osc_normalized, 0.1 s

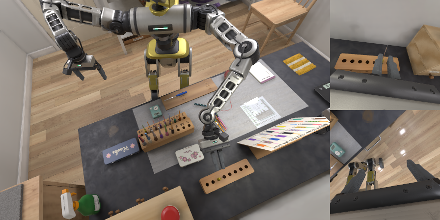R 323 -336 254, 0 0 -100, 0 -100 0, 110. L 705 258 143, 83 25 -49, 29 -96 0, 14. Base. Camera 822 113 835, -47 -12 -87, -6 99 -10

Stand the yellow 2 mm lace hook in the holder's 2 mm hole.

[0.000, 0.000, 0.000, 0.000, 0.000, 0.000, -1.00, 0.032, 0.004, -0.020, -0.006, 0.008, 0.039, 0.75, 0.000, 0.000, 0.000]
